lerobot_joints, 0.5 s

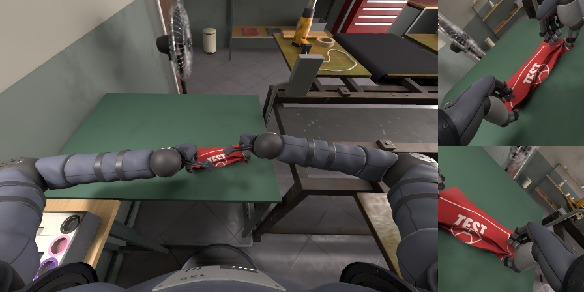R joints 62 41 -83 120 29 -77 73, 494 -100 29, 3 0 -100, 99 14 3, 26, tips 15 26 124, 21 68 125, 4 67 125, -12 68 122, -27 70 109. L joints 60 43 -86 129 25 -83 79, 444 99 30, 3 0 -100, -99 14 -3, 26, tips 15 -26 124, 21 -68 125, 4 -67 125, -12 -67 122, -27 -70 109. Torso joints 691. Base. Head 0 52. Camera 125 0 556, 62 0 -79, 0 -100 0
{"right_j1.pos": 61.7, "right_j2.pos": 41.2, "right_j3.pos": -83.3, "right_j4.pos": 119.7, "right_j5.pos": 28.8, "right_j6.pos": -77.3, "right_j7.pos": 73.4, "right_grip.pos": 27, "right_thumb_x.pos": 14.6, "right_thumb_y.pos": 26.4, "right_thumb_z.pos": 124.3, "right_index_x.pos": 20.8, "right_index_y.pos": 67.7, "right_index_z.pos": 125.4, "right_middle_x.pos": 3.8, "right_middle_y.pos": 67.3, "right_middle_z.pos": 125.5, "right_ring_x.pos": -12.4, "right_ring_y.pos": 67.9, "right_ring_z.pos": 121.7, "right_little_x.pos": -27.3, "right_little_y.pos": 69.6, "right_little_z.pos": 108.8, "left_j1.pos": 60.1, "left_j2.pos": 43.0, "left_j3.pos": -85.7, "left_j4.pos": 129.1, "left_j5.pos": 24.8, "left_j6.pos": -82.9, "left_j7.pos": 79.3, "left_grip.pos": 27, "left_thumb_x.pos": 14.9, "left_thumb_y.pos": -26.1, "left_thumb_z.pos": 124.2, "left_index_x.pos": 20.8, "left_index_y.pos": -67.6, "left_index_z.pos": 125.1, "left_middle_x.pos": 4.3, "left_middle_y.pos": -67.2, "left_middle_z.pos": 125.4, "left_ring_x.pos": -12.2, "left_ring_y.pos": -67.5, "left_ring_z.pos": 121.9, "left_little_x.pos": -27.4, "left_little_y.pos": -69.8, "left_little_z.pos": 109.0, "t1.pos": 691.3, "forward.pos": 0.0, "left.pos": 0.0, "turn_left.pos": 0.0, "pan.pos": 0.0, "tilt.pos": 52.0}

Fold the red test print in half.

{"right_j1.pos": 63.8, "right_j2.pos": 40.9, "right_j3.pos": -81.4, "right_j4.pos": 119.8, "right_j5.pos": 33.5, "right_j6.pos": -79.1, "right_j7.pos": 71.8, "right_grip.pos": 27, "right_thumb_x.pos": 14.5, "right_thumb_y.pos": 26.6, "right_thumb_z.pos": 124.3, "right_index_x.pos": 21.0, "right_index_y.pos": 68.0, "right_index_z.pos": 125.6, "right_middle_x.pos": 3.9, "right_middle_y.pos": 67.6, "right_middle_z.pos": 125.8, "right_ring_x.pos": -12.3, "right_ring_y.pos": 67.3, "right_ring_z.pos": 121.7, "right_little_x.pos": -27.0, "right_little_y.pos": 69.8, "right_little_z.pos": 108.7, "left_j1.pos": 62.3, "left_j2.pos": 42.9, "left_j3.pos": -83.4, "left_j4.pos": 129.4, "left_j5.pos": 30.0, "left_j6.pos": -84.4, "left_j7.pos": 77.8, "left_grip.pos": 27, "left_thumb_x.pos": 15.1, "left_thumb_y.pos": -25.6, "left_thumb_z.pos": 124.5, "left_index_x.pos": 20.9, "left_index_y.pos": -67.9, "left_index_z.pos": 125.2, "left_middle_x.pos": 4.1, "left_middle_y.pos": -67.6, "left_middle_z.pos": 125.5, "left_ring_x.pos": -12.2, "left_ring_y.pos": -67.6, "left_ring_z.pos": 121.9, "left_little_x.pos": -27.5, "left_little_y.pos": -70.1, "left_little_z.pos": 109.3, "t1.pos": 691.4, "forward.pos": 0.0, "left.pos": 0.0, "turn_left.pos": 0.0, "pan.pos": -0.2, "tilt.pos": 52.0}
